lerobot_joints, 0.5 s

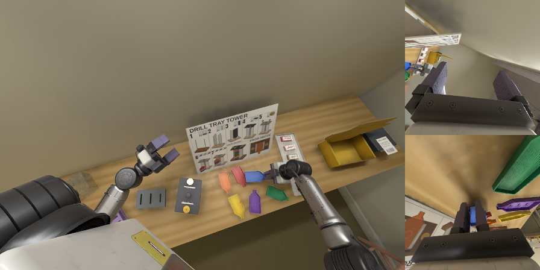R joints 45 28 -76 64 -100 66 82, 495 -181 48, -21 28 -94, -81 -59 0, 14. L joints -44 2 9 139 90 -20 25, 293 235 317, 96 -26 4, 3 27 96, 94. Torso joints 682. Base. Camera 208 32 867, 32 22 -92, 56 -83 0
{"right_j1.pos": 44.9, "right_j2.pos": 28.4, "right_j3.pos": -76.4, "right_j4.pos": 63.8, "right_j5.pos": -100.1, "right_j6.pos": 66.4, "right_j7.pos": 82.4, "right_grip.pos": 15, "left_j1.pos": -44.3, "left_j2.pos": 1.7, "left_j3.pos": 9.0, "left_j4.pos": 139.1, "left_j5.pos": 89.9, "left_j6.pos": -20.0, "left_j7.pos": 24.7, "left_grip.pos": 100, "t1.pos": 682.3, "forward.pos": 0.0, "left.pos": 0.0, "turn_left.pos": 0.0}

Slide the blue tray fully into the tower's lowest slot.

{"right_j1.pos": 38.0, "right_j2.pos": 34.5, "right_j3.pos": -79.8, "right_j4.pos": 88.0, "right_j5.pos": -111.7, "right_j6.pos": 62.0, "right_j7.pos": 106.5, "right_grip.pos": 0, "left_j1.pos": -44.3, "left_j2.pos": 1.7, "left_j3.pos": 9.0, "left_j4.pos": 139.1, "left_j5.pos": 89.8, "left_j6.pos": -20.0, "left_j7.pos": 24.7, "left_grip.pos": 100, "t1.pos": 682.4, "forward.pos": 0.0, "left.pos": -0.1, "turn_left.pos": 0.0}
